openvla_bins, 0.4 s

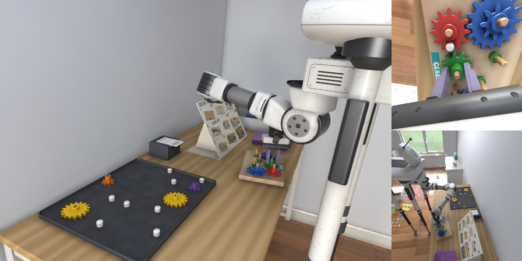R 345 140 1225, -6 95 31, -100 -7 4, 29. Base. Camera 553, 5 -95 -32

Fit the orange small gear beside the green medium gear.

128 120 125 128 128 128 83 128 128 128
